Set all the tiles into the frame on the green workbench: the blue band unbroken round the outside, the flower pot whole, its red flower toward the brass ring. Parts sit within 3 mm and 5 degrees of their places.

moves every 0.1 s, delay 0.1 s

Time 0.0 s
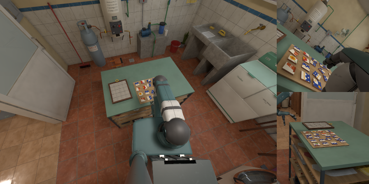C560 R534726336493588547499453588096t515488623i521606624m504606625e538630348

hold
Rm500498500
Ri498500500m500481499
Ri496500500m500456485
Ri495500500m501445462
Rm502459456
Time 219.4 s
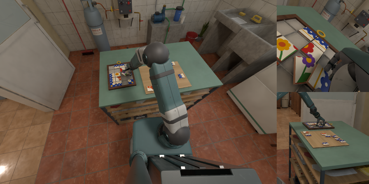C560 R476673408490600497473500596028t516517608i516577609m506543571e516558327

Ri501490497m500500497
R500501500500501501500t500510497m500500497
Rt501511497i502489497m500500497
hold
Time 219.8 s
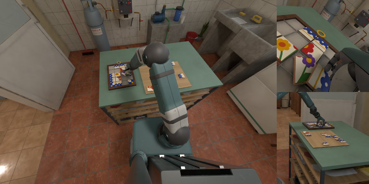C560 R475673408490599498473500596028t516517608i516577609m507543567e516558327

R500501501499501501500t501512497i502488496m500500497
Rm500501498
R500501501500501501500m500501498
R500501500500501501500m500501498
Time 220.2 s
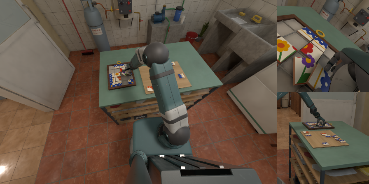C560 R475673409489599497475500597029t516517608i516577609m507544564e516558327

R500501500500502501500
hold
R501501501500501501500
hold
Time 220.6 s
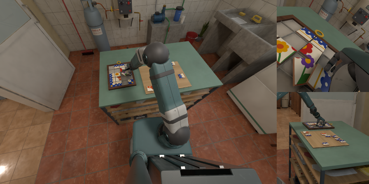C560 R475673409487599497476500597029t516517608i516577609m507545563e516558327

R500501501500501501500
R500501500
hold
hold
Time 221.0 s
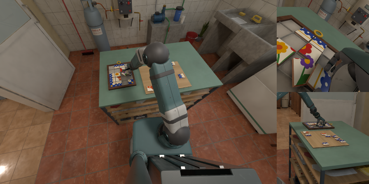C560 R475673409486599498478499597029t516517608i516577609m507545563e517558327

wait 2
Rt500506499i500494499
R500500500t499500500i500499500
Rt500498503i500502503
Rt500498503i500503504
hold
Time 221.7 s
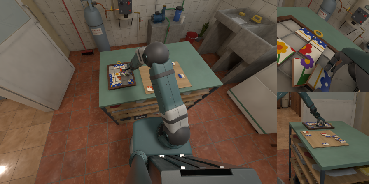C560 R475673409486599498478499597031t515516609i516579611m507545563e517558327

Rt499499502i500501502
R500499500499500499500t500500499i500499499m500499512
R501497500498500499500t500505498i500494498m500499510
R501496500498500499500t501510497i501490497m500500504
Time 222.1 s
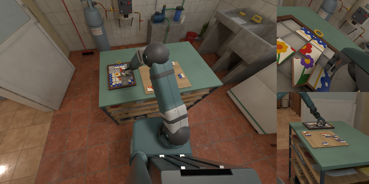C560 R476673409487599496477501597032t515515611i516580613m507543569e517558327

Rt501511498i501489497m500500497
R500500500t500506499i500494499
R500503501t500507499i500493498m500500497
R501504501m500500497
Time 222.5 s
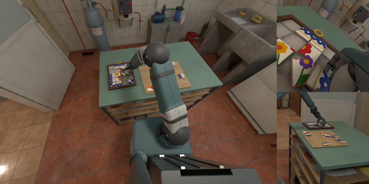C560 R476672409488599495478502597028t515517610i515577611m507543568e517558327

R501504500t500506499i501494499m500500497
Ri501495499m500500497
Rt500508498i501493498m500501498
Rt500511498i501490498
Rt500512497i501489497m500501501
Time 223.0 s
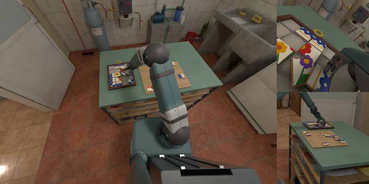C560 R476672409488599496478502597028t516517609i516577611m507544564e517558327

Ri502488497
Rt501513497
Ri502487496
Rt501514496i502486496
hold
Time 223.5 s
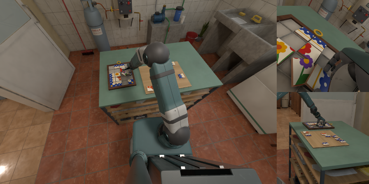C560 R476672409488599496478501597029t516517609i516577611m507545565e517558327

Rt500516496i502485496
hold
Rt500517495i502484494
R500502500
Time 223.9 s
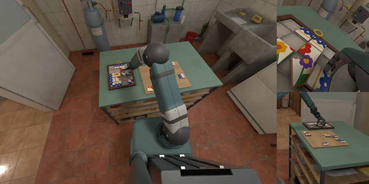C560 R476672409488599496478501597029t516517609i516577611m507545565e517558327

R500501500t501518495i503482494m500500499
R500500500t501519494
R500497500
R499493502t501520494i502481493
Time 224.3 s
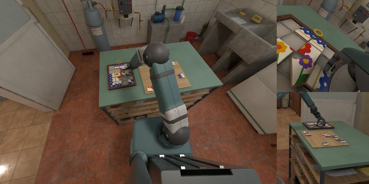C560 R476672409488599495478502597028t516517609i517577611m507545564e517557327

R498491508t501520494i502480492m500500499
R496493518501500500500
R494498525t501521493i503478491
R494501526501500500500
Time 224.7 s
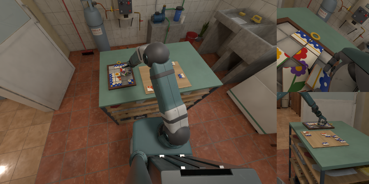C560 R475669414488599496478501597028t516518609i516577611m507545564e517558327

R495503522
R497503514501500500500
R499503508
hold
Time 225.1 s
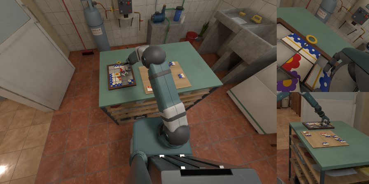C560 R473671422488599497478501597028t516518609i516577611m507545563e516565332

hold
hold
R500498500501501501500
hold
R500503500500501501500
